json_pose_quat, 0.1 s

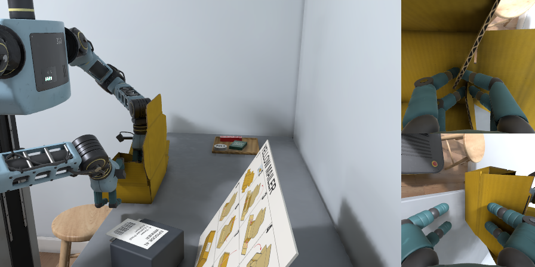R 285 -75 79, 1 71 -71, 0 71 71, 60, tips 19 -38 120, 19 38 120, -19 37 120, -19 -38 120. L 305 217 22, 0 0 -100, 1 100 0, 0, tips 18 -7 121, 19 -21 129, -19 -6 125, -19 8 126. Base. Camera 562 -949 501, -4 96 -28, 100 5 0
{"right": {"position": [0.285, -0.075, 0.079], "rotation": [0.004, 0.003, 0.924, 0.383], "gripper": 0.060, "thumb": [0.019, -0.038, 0.120], "index": [0.019, 0.038, 0.120], "middle": [-0.019, 0.037, 0.120], "ring": [-0.019, -0.038, 0.120]}, "left": {"position": [0.305, 0.217, 0.022], "rotation": [0.002, 0.007, 1.000, 0.000], "gripper": 0.000, "thumb": [0.018, -0.007, 0.121], "index": [0.019, -0.021, 0.129], "middle": [-0.019, -0.006, 0.125], "ring": [-0.019, 0.008, 0.126]}, "base": [0.000, 0.000, 0.000]}

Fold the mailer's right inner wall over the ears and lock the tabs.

{"right": {"position": [0.305, -0.075, 0.079], "rotation": [0.003, 0.003, 0.924, 0.383], "gripper": 0.061, "middle": [-0.019, 0.038, 0.120]}, "left": {"position": [0.326, 0.212, 0.012], "rotation": [0.001, 0.006, 1.000, 0.001], "thumb": [0.021, 0.002, 0.129], "index": [0.019, -0.001, 0.122], "middle": [-0.019, 0.003, 0.121], "ring": [-0.019, -0.003, 0.121]}}
